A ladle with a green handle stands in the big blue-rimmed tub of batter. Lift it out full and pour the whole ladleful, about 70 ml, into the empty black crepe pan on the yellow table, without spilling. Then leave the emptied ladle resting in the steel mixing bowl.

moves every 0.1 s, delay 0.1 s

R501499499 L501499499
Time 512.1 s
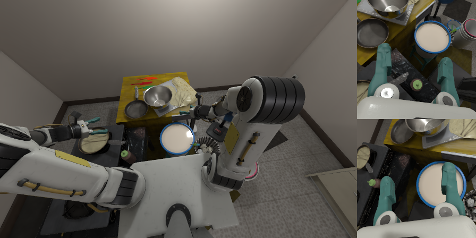C557 R510641359440558555576520562072e543543291 L403631328558556559564513424072e419547265

R501501499 L501501499
R501507499e500508500 L501507499e500508500
R501514499e500516499 L501514499e501516500
R501521499e500521500 L501520499e500521500
R500526499e501523506 L501525499e497523501
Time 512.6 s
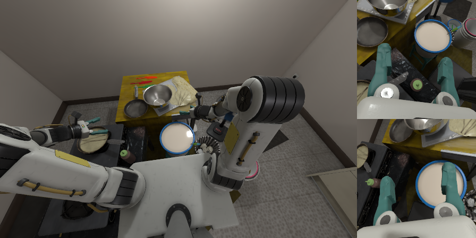C557 R510641359440558555576520562072e543542291 L403631328558556559564513424072e419546265

R500526499e501523506 L501525499e497523501
R501521500e500521501 L500521500e499521500
R501519499e500520499 L500519499e500521500
R501518499e500520498 L501519498e501520500
R501520499e500521500 L501520499e501521500
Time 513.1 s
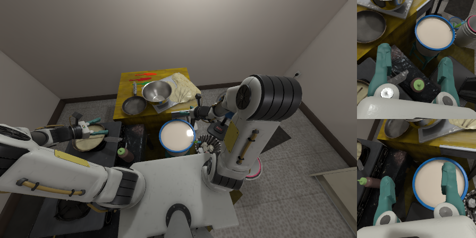C557 R510643359440558555576520562072e543543293 L403633328558556559564513424072e418547265

R501520499e500521500 L501519499e500521500
R500520499e500520500 L501519499e500520499
R500519499e500520500 L501519499e500520500
R501516499e499519497 L501516499e502519500
R501510499e498516492 L501510499e505516499
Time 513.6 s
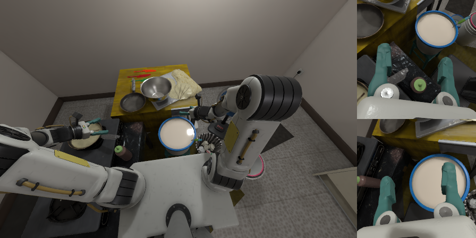C557 R510643359440558555576520562072e543543293 L403633328558556559564513424072e418547265

hold
R501500499
hold
hold
hold
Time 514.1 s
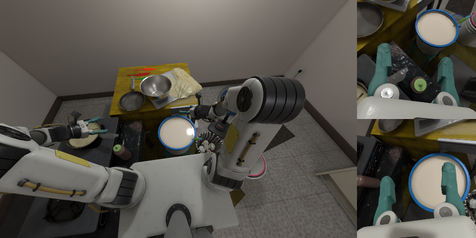C557 R510641359440558555576520562072e543543291 L403631328558556559564513424072e420547265

hold
Le504499510
Le508499517
Le509499518
L501500500e508500517
Le508501517
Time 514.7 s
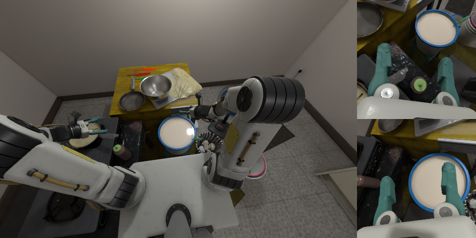C557 R510641359440558555576520562072e543543291 L403631328558556559564513424072e422547270

Le509501517
Le509502518
Le509503519
Le510504520
Le510505522
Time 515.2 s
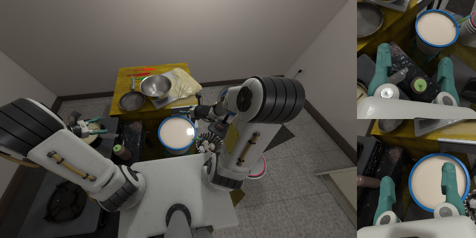C557 R510641359440558555576520562072e543543291 L403631328558556559564513424072e427548280

Le511507523
Le512509525
R502499499 L502500500500500499471e510509522
R504499499 L504501501499499498500e505505512
R512498500501501501500 L509503503496496493500e503503506
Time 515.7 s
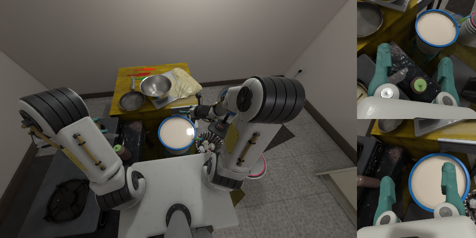C557 R510641359440558555576520562072e543543291 L403631328559556559564513424072e433551291

R522497501 L518507507492493486500
R533496503501501502500 L527511512488489480500
R542495505501502502500 L535513516484486475500
R547495505501503502500 L538514517481485472500
R548494505501503502500 L539515516479485471500
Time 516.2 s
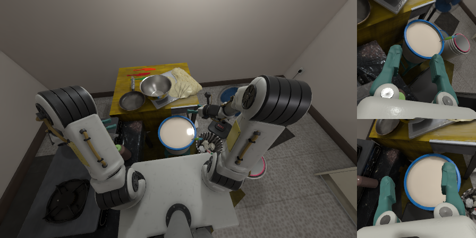C557 R523639361440556557577521561072e546543291 L414636334564549559574480436043e435554296

R548494505501502503500 L539515515477485472500
R548495504501502503500e523506504 L539514514476485472500
R549495505502503502500e530507499 L538514513475485473500
R549494505502503502500e535508494 L538514513474485473500
R548494505502503502500e538510490 L538515511473485474500
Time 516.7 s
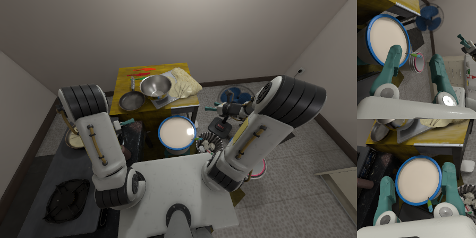C557 R549637363440552561579523557072e557546292 L434644342571539559561424477043e439557302

R548494505501503502500e538513487 L537516510473485475500
R548494504501503502500e538515485 L538516508472485475500
R547494504502503502500e536517485 L538517507471485475500
R541495503502503502500e531517486 L537517506471485476500
R532496502501502502500e524516488 L537518504471484476500
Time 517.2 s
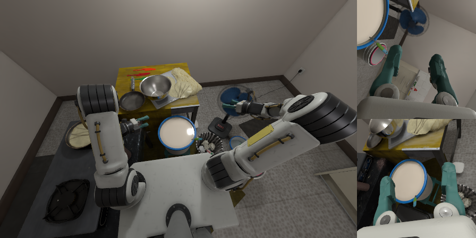C557 R574634366441548565580525554072e576553285 L454653348572536560518407533043e444561307

R521496501e517512491 L537518503471484477500
R511497501e510508494 L537519501470484477500
Re505504497 L536520500471483478500
R500499499 L536521498471483478500
L536520497471482478500
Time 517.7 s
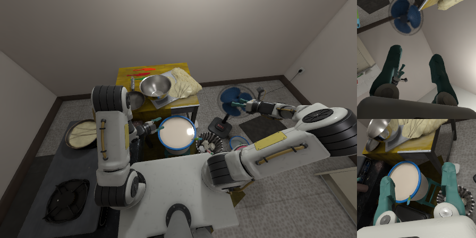C557 R584633367441547566581526553072e584558281 L474663349570538561468441574043e450566311

L536520495472481478500
L536520494473481478500
L535520494473480478500
L535521493473479478500
L534520492475479478500
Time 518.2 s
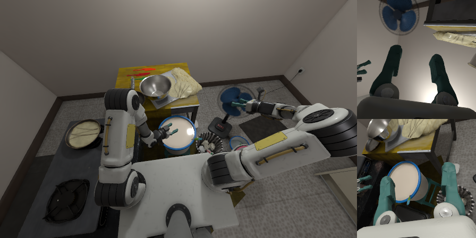C557 R584633367441547566581526553072e584558281 L494675347564543563429503570043e453574317

L534519491476478477500e507527511
L533519491477476476500e509529511
L533518490478476475500e508533510
L532517490480476475500e505538509
L530516490481475475500
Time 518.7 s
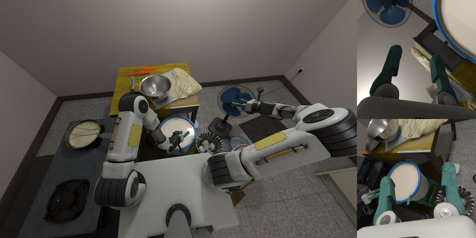C557 R584633367441547566581526553072e584558281 L512686343556546569423559523043e456590323

L529516490482474474500
L528515490483473473500
L527514490484473473500
L525513490485472472500
L522513491487471472500
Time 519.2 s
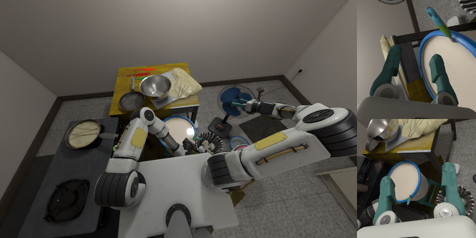C557 R584633367441547566581526553072e584558281 L528695338542547578462587468043e459614324

L520512491488471473500
L517511492490472474500
L513509494492475477500
L508507496494480482500
L505504497496486488500e511510492
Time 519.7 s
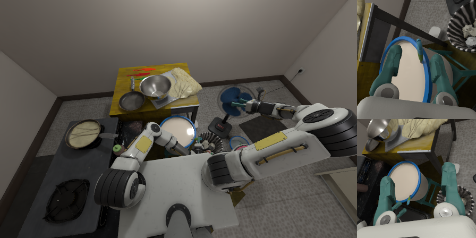C557 R584633367441547566581526553072e584558281 L538702334522549584526580446043e464636317

L503502498498492493500e511500497
L502500499500497497500
hold
hold
hold
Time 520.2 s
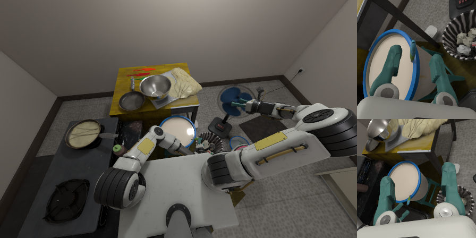C557 R584633367441547566581526553072e584558281 L540703333516550585543574448043e468638315

hold
L499498499
R499498498
L499498499
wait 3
L498502502
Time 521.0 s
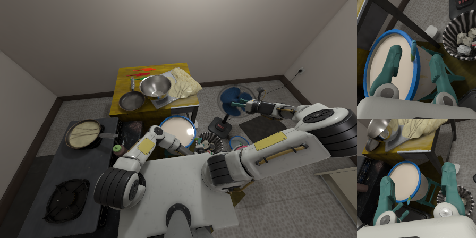C557 R584633367441547566581526553072e583558281 L540703333517550585543574448043e467638315

L497506506
L495511513
L493516519
L493517520e501498501
L494514516500500499493e506493502
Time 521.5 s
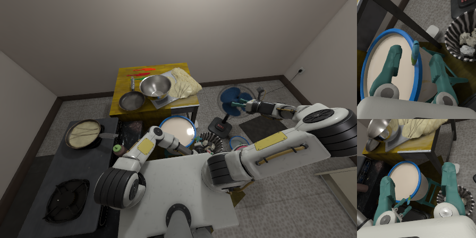C557 R584633367441547566581526553072e583558281 L538709340516550585543574449043e466639315

L496508510
L497503504
L498500501
hold
L500499499500500500464
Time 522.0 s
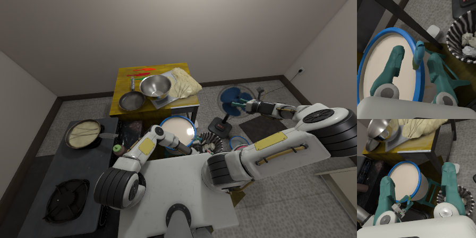C557 R584633367441547566581526553072e583558281 L536712344517550585544574448036e468637316

hold
hold
L499499500
hold
hold
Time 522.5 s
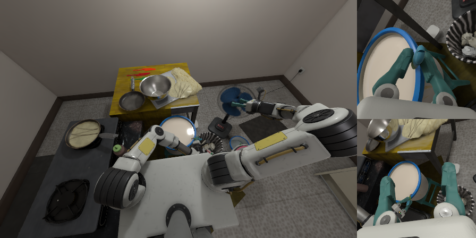C557 R584633367441547566581526553072e583558281 L536712344517550585544573448010e468638316

hold
hold
L499496499
L499493499500499501500
L499485501500497502500
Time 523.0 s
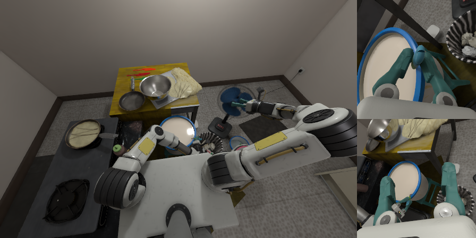C557 R584633367441547566581526553072e583558281 L536711344517550585544574448010e467637316

L498477502500495502500
L494472506499490504500
L491470509499486505500
L488471512500484505500
L488472513500483506500
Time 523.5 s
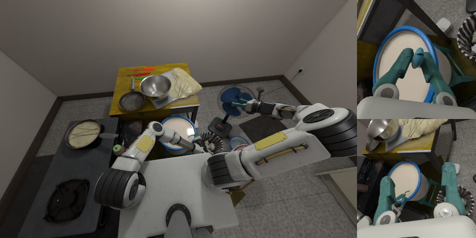C557 R584633367441547566581526553072e583558281 L534699347499552585547575454010e467633318

L489474513501483507500
L491476511503483507500
L494475511505484508500
L497474510506485509500
L498470511506487507500
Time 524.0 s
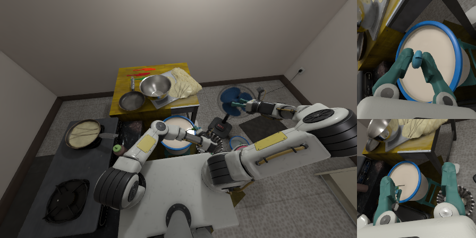C557 R584633367441547566581526553072e583558280 L529686354467546582548583472010e473629317

L498465512505489505500
L498460511504492503500e512474502
L498458510502494502500e509466504
L499456508501495501500e507463503
L501456505500495501500e507465500
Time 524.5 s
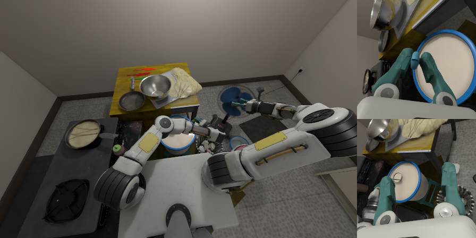C557 R584632367441547566581526553072e583557280 L529666360451539578546587485010e480618317

Re500502500 L502454503500496501500e509463497
L501454503501497501500e506463496
L497456503501498499500e499462497
L493458503500499498500e494461497
L489459503499499496500e491460496
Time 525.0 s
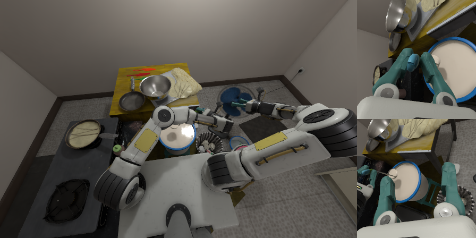C557 R584633367441547566581526553072e583558280 L529644362447540575549587487010e481599317

L488460502499499495500e488459493
L488463501499500496500e489462491
L490469501500500498500e493468489
L494477500500500499500e497478490
R499499499 L497483499e500486492
